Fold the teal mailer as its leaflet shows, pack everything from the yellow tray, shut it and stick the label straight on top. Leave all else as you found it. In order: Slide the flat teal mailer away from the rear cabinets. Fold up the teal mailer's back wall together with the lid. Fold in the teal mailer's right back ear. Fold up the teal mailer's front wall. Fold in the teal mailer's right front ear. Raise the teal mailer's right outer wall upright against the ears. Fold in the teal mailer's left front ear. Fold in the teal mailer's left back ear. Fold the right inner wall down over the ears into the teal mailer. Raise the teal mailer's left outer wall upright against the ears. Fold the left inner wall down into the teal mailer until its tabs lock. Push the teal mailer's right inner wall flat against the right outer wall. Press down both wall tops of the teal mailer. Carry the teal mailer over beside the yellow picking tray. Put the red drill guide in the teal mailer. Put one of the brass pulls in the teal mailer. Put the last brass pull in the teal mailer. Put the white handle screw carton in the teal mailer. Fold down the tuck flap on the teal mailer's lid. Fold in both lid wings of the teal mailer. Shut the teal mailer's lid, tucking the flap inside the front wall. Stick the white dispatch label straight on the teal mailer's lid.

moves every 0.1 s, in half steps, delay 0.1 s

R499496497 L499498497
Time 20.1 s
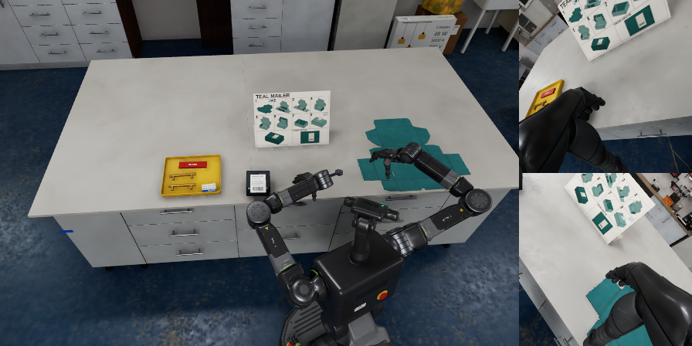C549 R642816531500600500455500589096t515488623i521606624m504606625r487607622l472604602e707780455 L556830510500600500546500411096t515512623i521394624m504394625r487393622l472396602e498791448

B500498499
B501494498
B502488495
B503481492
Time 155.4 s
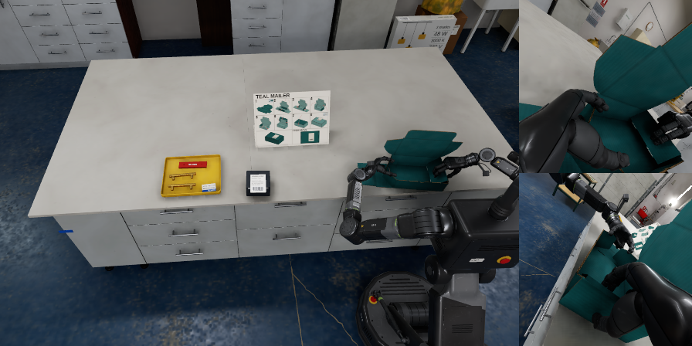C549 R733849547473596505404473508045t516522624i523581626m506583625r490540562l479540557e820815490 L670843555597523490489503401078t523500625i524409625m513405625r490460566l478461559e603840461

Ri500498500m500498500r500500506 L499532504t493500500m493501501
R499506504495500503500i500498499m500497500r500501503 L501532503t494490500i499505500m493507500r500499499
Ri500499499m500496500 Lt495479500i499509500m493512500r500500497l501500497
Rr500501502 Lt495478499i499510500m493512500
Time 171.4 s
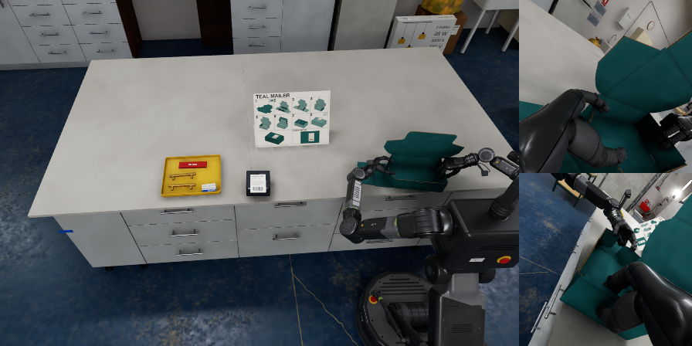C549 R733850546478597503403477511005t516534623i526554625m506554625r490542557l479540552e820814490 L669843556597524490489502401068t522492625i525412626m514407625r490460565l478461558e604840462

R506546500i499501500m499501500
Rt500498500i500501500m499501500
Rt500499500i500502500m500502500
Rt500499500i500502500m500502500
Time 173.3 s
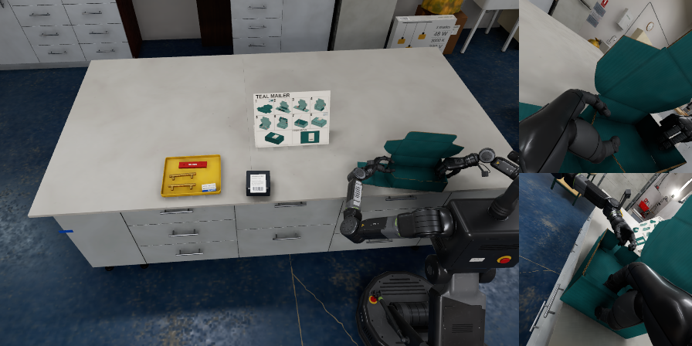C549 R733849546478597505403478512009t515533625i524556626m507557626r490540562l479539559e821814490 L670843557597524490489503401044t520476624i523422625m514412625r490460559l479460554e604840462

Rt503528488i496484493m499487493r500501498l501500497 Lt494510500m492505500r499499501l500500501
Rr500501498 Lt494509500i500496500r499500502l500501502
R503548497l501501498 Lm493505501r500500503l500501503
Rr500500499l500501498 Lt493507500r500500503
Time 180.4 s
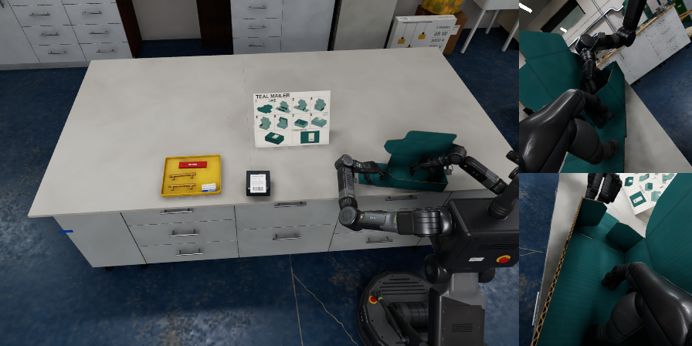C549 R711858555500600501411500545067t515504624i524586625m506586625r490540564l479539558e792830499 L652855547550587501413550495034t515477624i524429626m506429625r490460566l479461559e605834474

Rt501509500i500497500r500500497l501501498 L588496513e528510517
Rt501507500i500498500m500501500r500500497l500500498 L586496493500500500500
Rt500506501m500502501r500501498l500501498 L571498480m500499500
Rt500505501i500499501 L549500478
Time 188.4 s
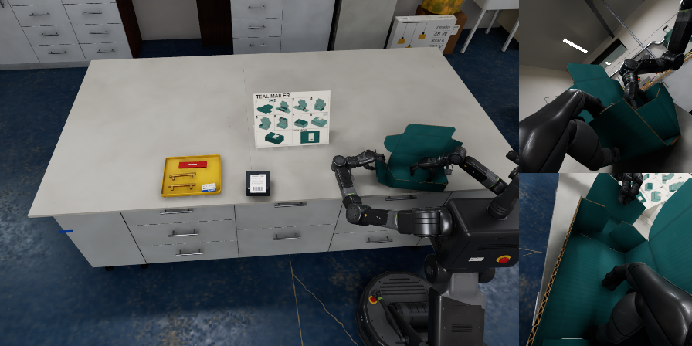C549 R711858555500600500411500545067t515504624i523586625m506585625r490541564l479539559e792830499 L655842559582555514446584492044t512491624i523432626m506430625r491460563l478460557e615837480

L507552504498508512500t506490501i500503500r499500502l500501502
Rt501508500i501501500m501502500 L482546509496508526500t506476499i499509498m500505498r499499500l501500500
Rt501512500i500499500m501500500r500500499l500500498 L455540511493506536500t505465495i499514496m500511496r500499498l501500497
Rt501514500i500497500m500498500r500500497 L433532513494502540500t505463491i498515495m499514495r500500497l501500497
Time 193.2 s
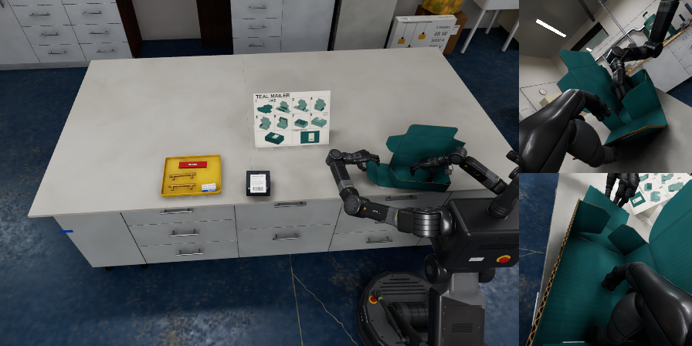C549 R711858555499600501411499545066t514503624i523583625m507585625r490541565l478539559e792830499 L646845561569572507428569493049t515486625i524423625m506422626r490460567l479461560e610829485

L550478495502500473500
L552490495502500473500
L554504496503500476500
L552518495502500480500
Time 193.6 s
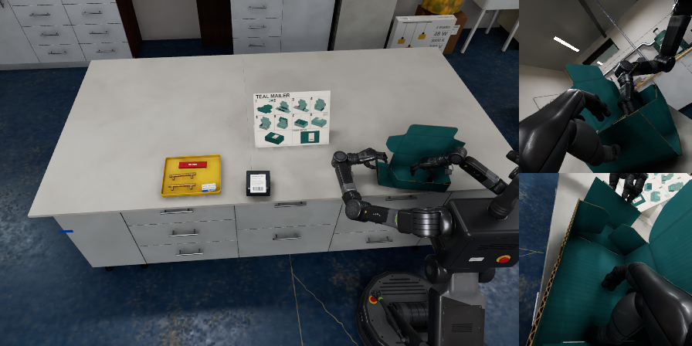C549 R711858555499600501411499545066t514503624i523583625m507585625r490541565l478539559e792830499 L655839559580560509441580494047t515485625i524423625m506422626r490460567l479461560e613834483

L545528495501500484500t500499500
L534528498502500488500t500499499
L521520500
hold
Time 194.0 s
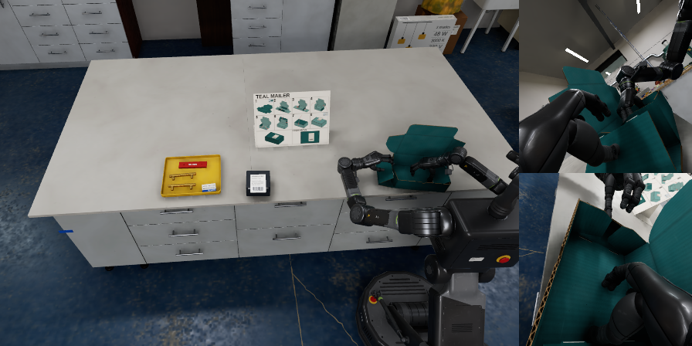C549 R711858555499600501411499545066t514503624i523583625m507585625r490541565l478539559e792830499 L664843558586550509450587495046t515483624i524423625m506422626r490460567l479461560e619839481

L506504502498500499500
hold
Lt501501501
L501502503i500501500m500501500
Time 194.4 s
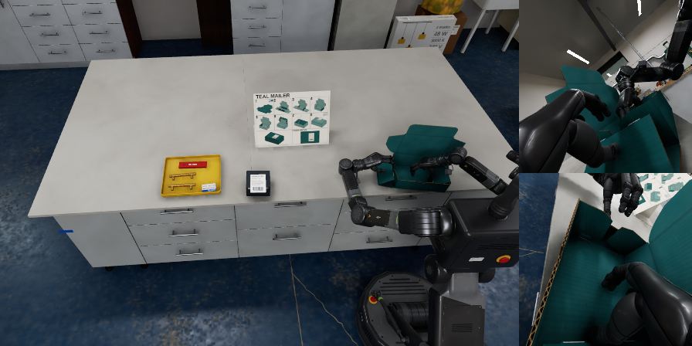C549 R711858555499600501411499545066t514503624i523583625m507585625r490541565l478539559e792830499 L665843558587549509451587495045t514482624i524423625m506422626r490460567l479461560e620840481

L494512505499500510500t501496501i500505500m500505500
L483526507497500524500
L474536509495500536500t501500500i500502500m500502500
L472536510496500541500t500493499i500504499m500504499r500500499l500500499
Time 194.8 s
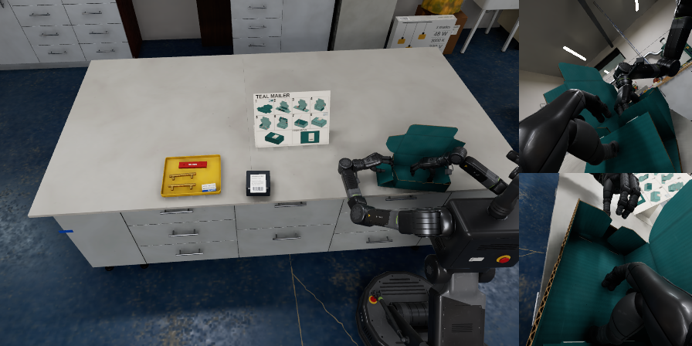C549 R711858555499600501411499545066t514503624i523584625m507585625r490541565l478539559e792830499 L664846558583555509446584495037t515478624i524426625m506426626r490460567l479461560e618839481

L468534509496500532500t500495499
L462530507498500520500t499500500i500501500m500502499
L465524506499500504500t500510501i500495500m500495500l500500501
L475516505501500490500t500507501i500497501m500496501
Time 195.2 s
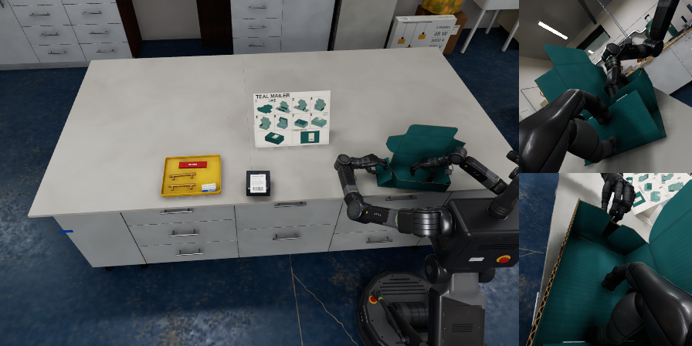C549 R711858555499600501411499545066t514503624i523584625m507585625r490541565l478539559e792830499 L657853559570571507429570493029t515473623i524429625m506430625r490460566l478461559e614835483

L492508504502500482500t500508501i500494501m500494501
L510502501502498480500t500503500m500497500
L521498500502500482500t500508500i500493500m500495500
L528498498501500484500t500510500i500493499m500495500
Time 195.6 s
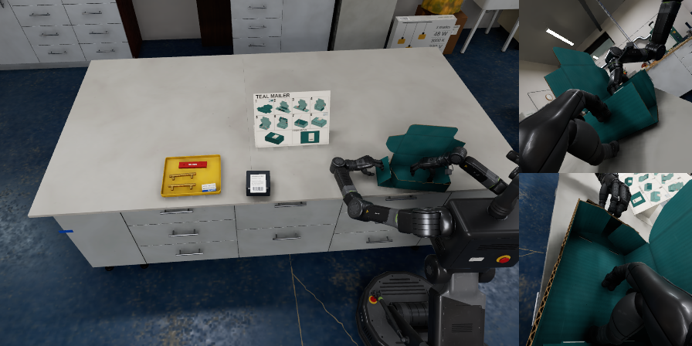C549 R711858555499600501411499545066t514503624i523583625m507585625r490541565l478539559e792830499 L654854560576564508436576493042t515480624i524423626m506423625r490460566l478461560e616834484

L532496499502500488500t500510500i500493499
L534496498t500509500
L528492498500502494500t500508500
L518486497500504492500
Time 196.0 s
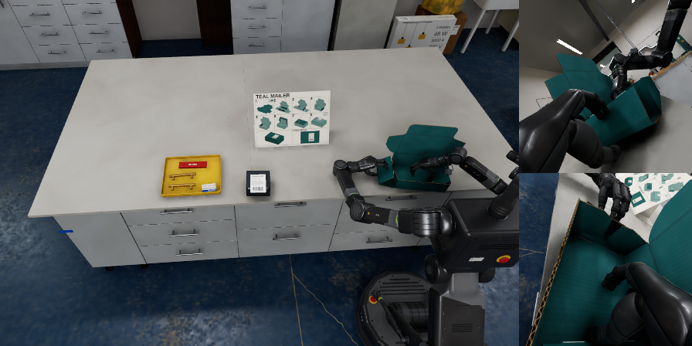C549 R711858555499600501411499545066t514503624i523583625m507585625r490541565l478539559e792830499 L659853559581558509443582494055t515487624i523416625m506419625r490460566l478461560e618837483

L507486498501504490500i500502500
Lt501498500i500501500m500501500
L501496503t501488500i500504501m500504500r500499499l501500499
Lt502478498i500508500m500508498r500500497l501500497
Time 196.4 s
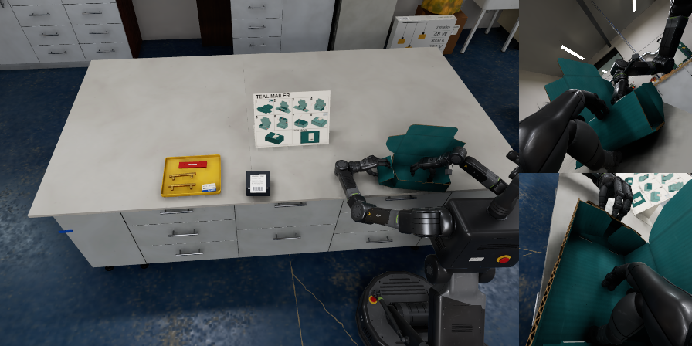C549 R711858555499600501411499545066t514503624i523583625m507585625r490541565l478539559e792830499 L661850558584553508447585496061t514494624i523416625m506419625r490460566l478461560e620838483

Lt502473496i499511499m500511497
Lt501483498i500507500m500506499r500500497l501500497
Li500506500m500505500r500500497l501500497
Lt500496500m500503501r500500497
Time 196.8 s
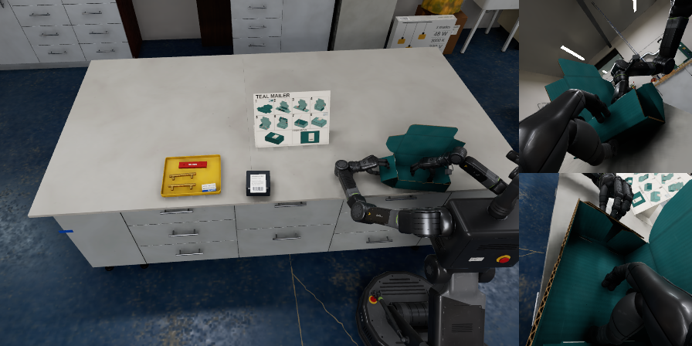C549 R711858555499600501411499545066t514503624i523583625m507585625r490541565l478539559e792830499 L661850558584553508447585496036t516476623i523423625m506427623r490460563l479461557e620838483

L504500501t500499501i500503500m500502501r500500497l500500498
L508490500500504494500t500500501i500501500l500499498
L512480502500508487500t500501500m500500501r499499499
L523470501500512487500i500498500r499498500l500499500e511488518
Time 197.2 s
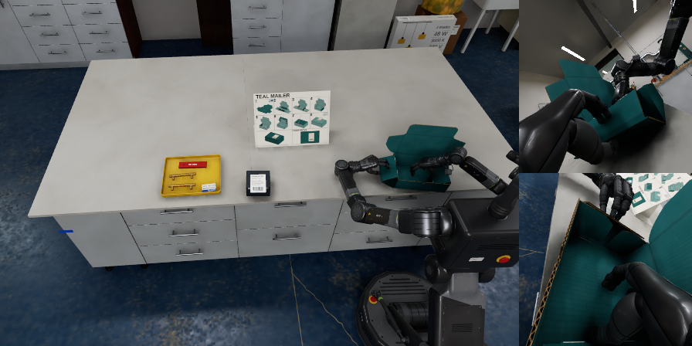C549 R711858555499600501411499545066t514503624i523583625m507585625r490541565l478539559e792830499 L661849558585552507448586496036t515478624i523426625m506428625r491460559l479460554e620838484

L530464499500514492500t500500499m500499500r499499502l500500502
L543464497501516504500t500499500r500499503
L551466497499516516500m500499500r500500502
L553476498500514525500t500498500r500500502l500500502
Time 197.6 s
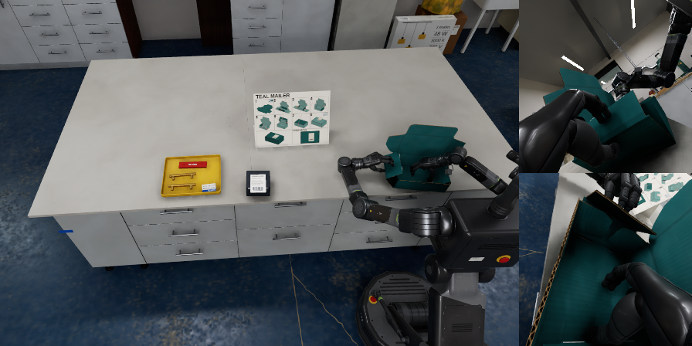C549 R711858555499600501411499545066t514503624i523583625m507585625r490541565l478539559e792830498 L666843557588547500453588501042t515482624i523424625m506427625r490459561l479460555e622836487

L547484498501510523500t500499500m500498500r500500502l500501503
L532492498501506517500i500501500r500500502
Lr500500502l501501503
Lt501498500r500500502
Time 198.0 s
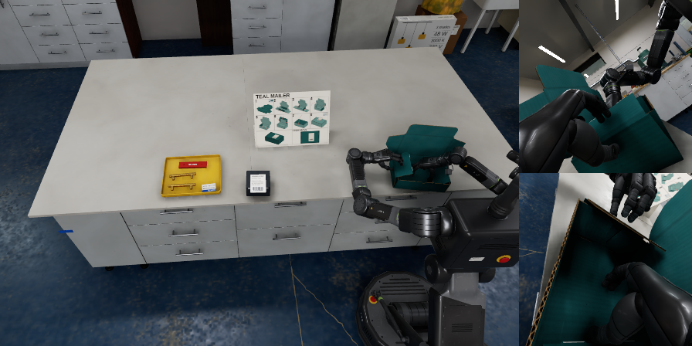C549 R711858555499600501411499545066t514503624i523583625m507585625r490541565l478539559e792830499 L674840556580560494440580505044t514484624i523424625m506425625r490459563l478461558e623834489

Lt501497500r500500502
hold
L504504501500502506500
L512508495502502521500t502496500
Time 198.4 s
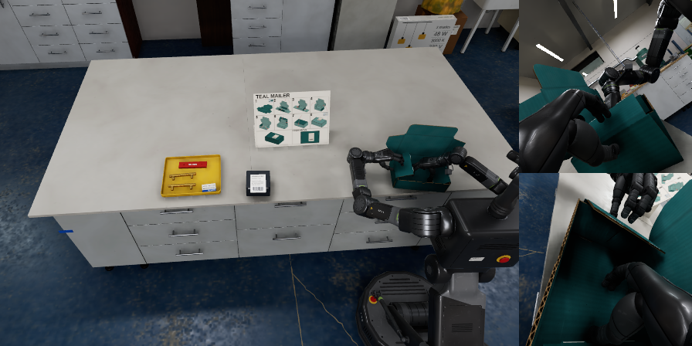C549 R711858555499600501411499545066t514503624i523583625m507585625r490541565l478539559e792830499 L674840556579561494439579505044t514483625i523425625m506425625r490459566l479461560e622834489

L517512493504504535500
L519516493504502541500
L518518497503502543500
L515522498503500543500
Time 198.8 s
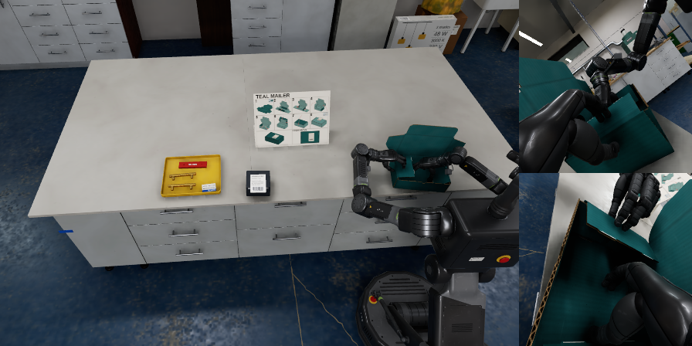C549 R711858555499600501411499545066t514503624i523583625m507585625r490541565l478539559e792830499 L676842555563577494423563509041t515481625i523425625m506424625r490459566l479461560e620833489

L513526500502500540500t501501500i500498500m500498501
L506532502503500539500i501497500
L501538503502502532500t500502499m500498500e491486508
L495538503502504526500t499502500
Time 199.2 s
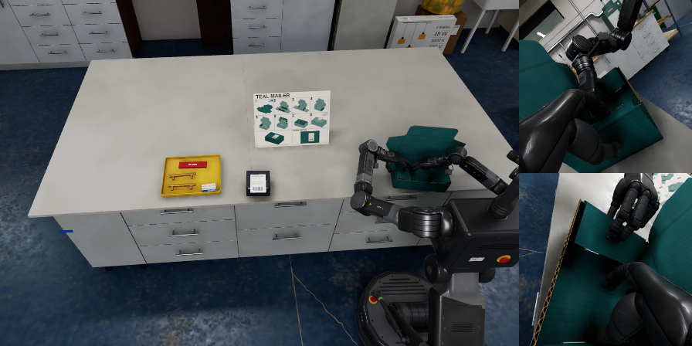C549 R711858555499600501411499545066t514504624i523584625m507585625r490541565l478539559e792830499 L678848554540591496409540510045t516482625i524422625m506422626r490459566l479461560e619830491

L492530504503502518500
L493528502499500510500m500501500
L493526502496500505500i500502500
Lm500502501
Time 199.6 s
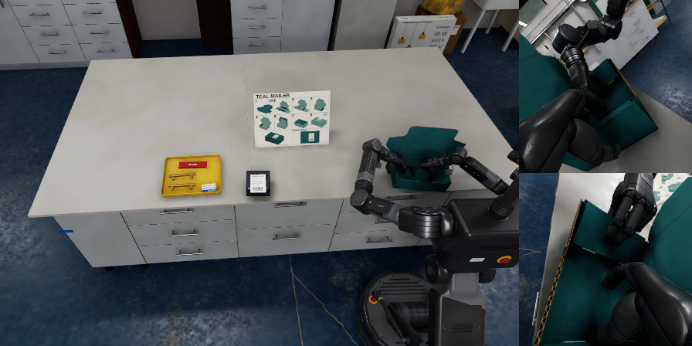C549 R712858555499600501411499545066t513505624i523585625m506586625r490541565l478539559e792830499 L677849555531595499406531513048t515484625i524421625m506421625r490458563l479461560e617827492

Li499503500
Lm500502500r500502503
Li499503500m500502500
L493526502t500498500i500501500r500503504
L493532502t500495500m500501500r500502503
L492538504i500500499r500501503
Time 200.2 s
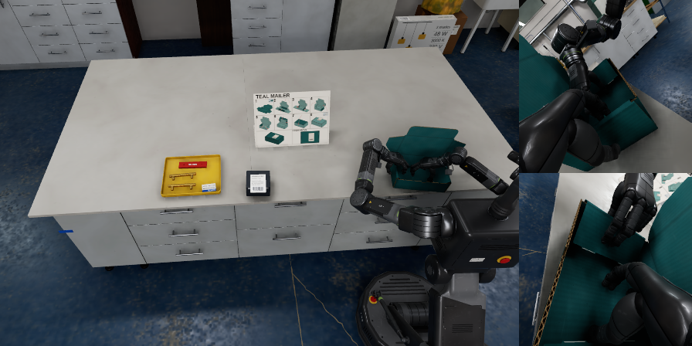C549 R712858555499600501411499545066t513505624i523585625m506586625r490541565l478539559e792830499 L677849555531595499406531513047t515483625i524421625m506422626r490459564l479461560e617827492

L491542503494498506500t500495500i499500500
L486544504494498513500t500496500i499500500r500501503
L486542504493498517500t500496500i500500501
L487542502493496517500t500496500m500501500
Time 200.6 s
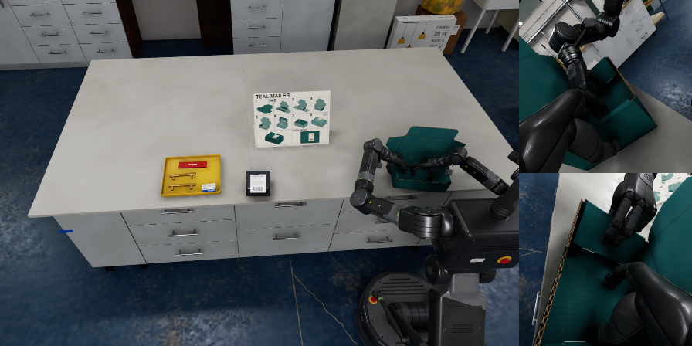C549 R712858555500600501411499545066t513505624i523585625m506587625r490541565l478539559e792830499 L677850555528596501405527514042t515478625i523420625m506421626r490458562l479461560e617827492

L489542503490496512500t500496500
Lt499496500
Lt500496499i500503500m500503500
Lt500493498i500504499m500504499r500502504l500500499
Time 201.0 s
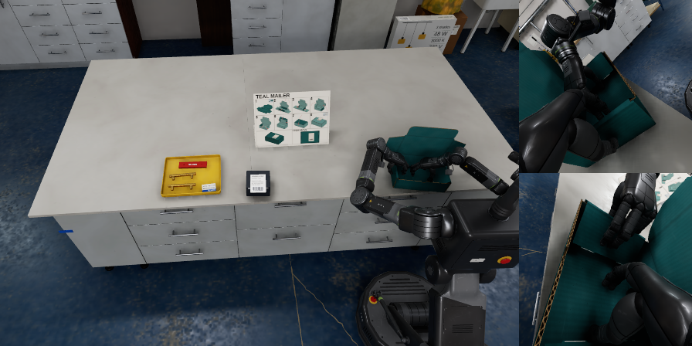C549 R712858555500600501411499545066t513505624i523585625m506587625r490541565l478539559e792830499 L677850555521598502403521514039t515474625i524420626m506421625r490458561l479461560e617826493

Lr500502503l500499498
hold
Lr500502503
L489530503
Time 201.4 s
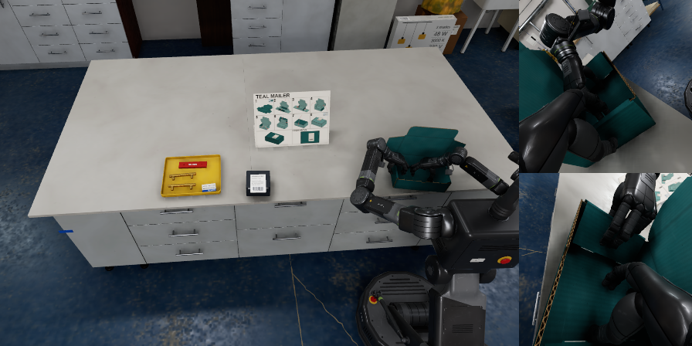C549 R712858555500600501411499545066t513505624i523585625m506587625r490541565l478539559e792830499 L677851555521598502403520514037t515474624i524421625m506422625r490457560l479460558e617826493

L497510501l500500499
L504500501
L502500501
L499500502
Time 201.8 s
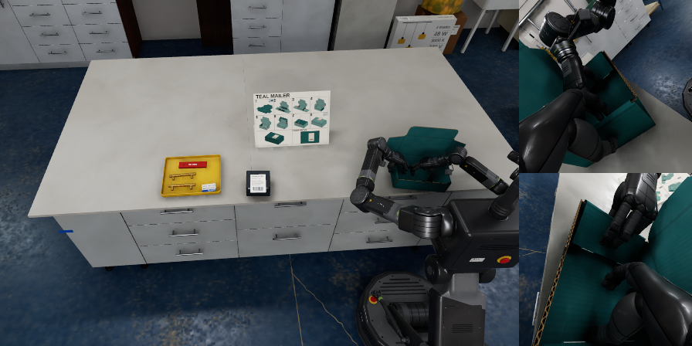C549 R711858555499600501411499545066t514504624i523584625m507586625r490541565l478539559e792830499 L677850555519598500403519513038t515474624i524422625m506422625r490458561l478460557e617826493

L497502503t501491498i500503500m500504499r500501501
L495504503
L492504504l501500499
L491504503498500499500t501491498
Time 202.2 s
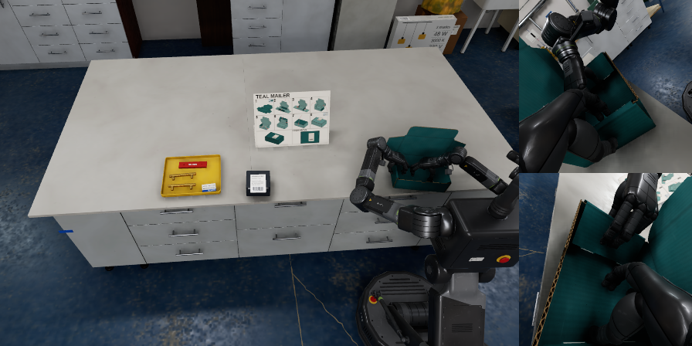C549 R711858555499600501411499545066t514503624i523584625m507585625r490541565l478539559e792830499 L677850555520598498403520512037t515474624i524422625m507423625r490459562l478460557e617826493

L489504503i499503500
L489504503i499504500m500505500
L489504503t501494499
L491504503i500505499
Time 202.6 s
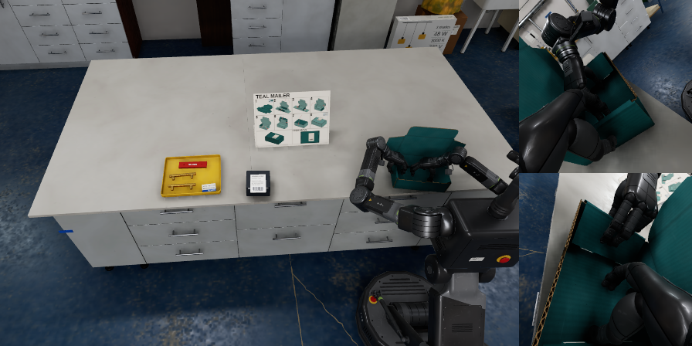C549 R711858555499600501411499545066t514504624i523584625m507586625r490541565l478539559e792830499 L676850555520598498403520513033t515470624i523422625m507423625r490459562l479460556e617825493

Lm499506498
Li500505499m499507498
Lt500496499
Lm500505499
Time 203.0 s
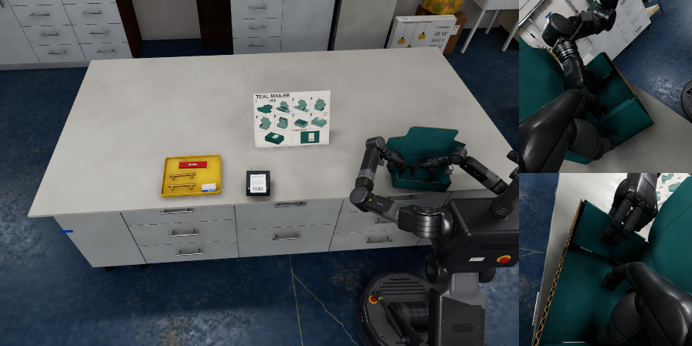C549 R711858555499600501411499545066t514504624i523584625m507586625r490541565l478539559e792830499 L675850555520598498403520513029t515469623i524424625m506425625r490459562l479460556e617825493

hold
L495506503t500497499m500504499
L503510503t500499500i500501500m500501500
L512516502r500501504l500501503
